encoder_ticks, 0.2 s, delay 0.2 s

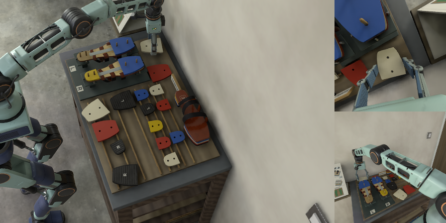R joints -19 74 -9 32 9 74 28, 702 202 54, 0 0 -100, 23 97 0, 83. Torso joints 335. Base. Camera 191 -1049 1612, 24 48 -84, 93 -37 5
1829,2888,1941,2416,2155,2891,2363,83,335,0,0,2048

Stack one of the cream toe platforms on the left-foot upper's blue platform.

1827,2757,1989,2535,2101,2901,2044,79,335,0,0,2048
